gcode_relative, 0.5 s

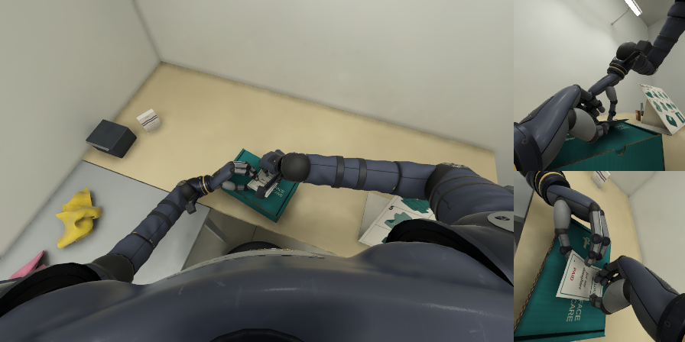R 391 -96 102, -4 -18 -98, 85 51 -12, 25, tips 15 26 124, 21 65 125, 4 68 125, -13 68 122, -28 70 110. L 370 -26 122, -22 -92 -33, -50 40 -77, 21, tips 15 -27 124, 21 -63 125, 4 -63 125, -12 -63 122, -27 -66 109. Base. Head -7 65. Camera 109 -8 763, 42 -5 -91, -12 -99 0

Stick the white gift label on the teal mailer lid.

T1 G91 G1 X0.0 Y0.0 Z0.0 A0.0 B0.0 C0.0 S29.8
T1 M100 (index) 0.0 2.1 0.2
T2 G91 G1 X-8.2 Y12.7 Z0.3 A0.0 B0.0 C0.0 S20.0
